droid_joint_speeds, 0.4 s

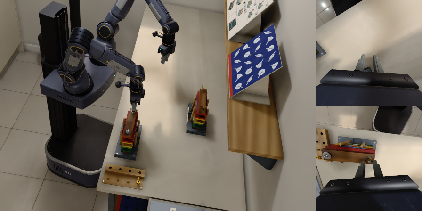R joints 0 22 10 111 -29 55 1, 411 -189 211, 0 1 -100, -44 90 1, 23. L joints 6 21 16 105 -29 62 10, 430 202 242, 0 0 -100, 26 96 0, 24. Torso joints 569. Base. Camera 822 -1353 1535, -16 67 -72, 92 36 13

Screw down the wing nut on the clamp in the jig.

[0.37, 0.03, 0.45, 0.01, -0.19, 0.07, -1.91, 0.84, 0.00, 0.00, 0.00, 0.00, 0.00, 0.00, 0.00, 0.79, -0.001, 0.000, 0.000, 0.000]
